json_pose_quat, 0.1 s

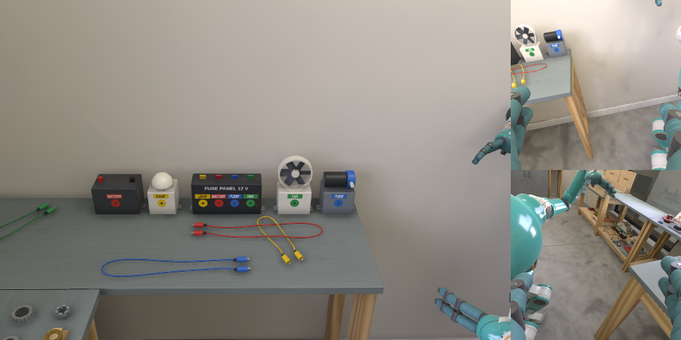R 336 -256 247, 8 94 -33, 96 1 28, 126, tips 0 -75 146, 12 74 147, -12 74 147. L 360 295 223, 31 -87 -38, -95 -27 -16, 126, tips 0 75 145, 12 -74 147, -12 -74 147. Base. Camera 475 1080 905, 36 -79 -50, -91 -42 1
{"right": {"position": [0.336, -0.256, 0.247], "rotation": [0.322, -0.512, -0.634, -0.482], "gripper": 0.126, "thumb": [0.000, -0.075, 0.146], "index": [0.012, 0.074, 0.147], "middle": [-0.012, 0.074, 0.147]}, "left": {"position": [0.360, 0.295, 0.223], "rotation": [0.282, 0.634, -0.535, 0.482], "gripper": 0.126, "thumb": [0.000, 0.075, 0.145], "index": [0.012, -0.074, 0.147], "middle": [-0.012, -0.074, 0.147]}, "base": [0.000, 0.000, 0.000]}

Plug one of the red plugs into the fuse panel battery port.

{"right": {"position": [0.336, -0.255, 0.247], "rotation": [0.322, -0.512, -0.634, -0.481]}, "left": {"rotation": [0.282, 0.634, -0.535, 0.483]}, "base": [0.007, 0.016, -0.022]}
